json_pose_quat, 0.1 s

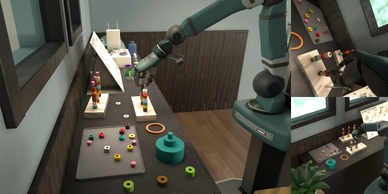R 530 -186 127, 2 -34 -94, 100 6 0, 13, tips 16 27 124, 16 67 125, 7 43 70. Base. Camera 802 690 454, -28 -88 -39, -95 31 0
{"arm": {"position": [0.530, -0.186, 0.127], "rotation": [0.127, 0.676, 0.716, -0.119], "gripper": 0.013, "thumb": [0.016, 0.027, 0.124], "index": [0.016, 0.067, 0.125], "middle": [0.007, 0.043, 0.070]}, "base": [0.000, 0.000, 0.000]}

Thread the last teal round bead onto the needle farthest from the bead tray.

{"arm": {"position": [0.530, -0.186, 0.129], "middle": [0.006, 0.043, 0.072]}}
